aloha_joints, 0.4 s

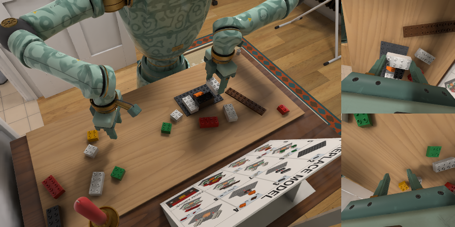R joints 111 74 -97 108 -124 109 -55, 469 -415 868, -1 1 -100, 81 -58 -1, 46. L joints 107 9 -93 95 125 -104 28, 466 -41 867, 1 0 -100, 100 -1 1, 62. Torso joints 200. Base. Camera 868 -443 1470, -50 28 -82, 48 88 0
[1.862, 0.149, -1.626, 1.652, 2.173, -1.821, 0.491, 0.57, 1.933, 1.300, -1.690, 1.889, -2.159, 1.894, -0.968, 0.42, 0.200, 0.000, 0.000, 0.000]

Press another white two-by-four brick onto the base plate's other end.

[1.860, 0.152, -1.626, 1.653, 2.171, -1.820, 0.489, 0.48, 1.878, 1.390, -1.685, 1.707, -2.161, 1.835, -1.010, 0.42, 0.200, 0.000, 0.000, 0.000]
